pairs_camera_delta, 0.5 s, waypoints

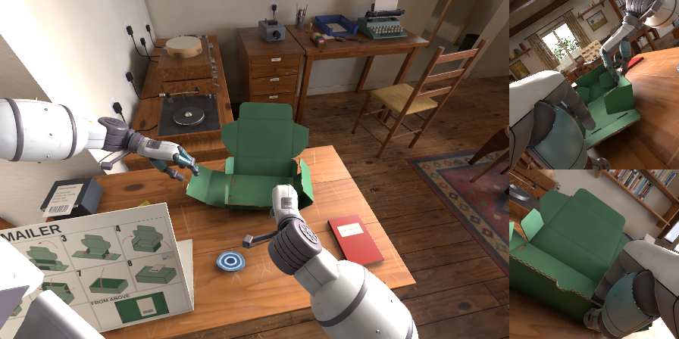R 78 120 706, 3 33 94, 10 -94 33, 0, tips 21 49 153, 25 66 155, 9 55 79. L -228 17 764, 45 62 65, -89 26 37, 28, tips 21 -25 153, 22 -92 154, 9 -54 93. Base. Head 29 49. Camera 1438, 0 -66 -75

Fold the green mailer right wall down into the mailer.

R: position x=+0 y=+5 z=+5 rotation rx=-0.2 ry=+0.0 rz=-0.1 thumb thumb_x=+4 thumb_y=+26 thumb_z=-11 index index_x=+5 index_y=-27 index_z=-12 middle middle_x=+0 middle_y=+0 middle_z=+0 | L: position x=+55 y=+27 z=+23 rotation rx=+0.0 ry=+0.6 rz=-0.5 grip=+1 thumb thumb_x=+0 thumb_y=+0 thumb_z=+0 middle middle_x=+0 middle_y=+1 middle_z=+0 | base forward=+0 left=+0 turn_left=+0.0 | head pan=-0.2 tilt=-0.1
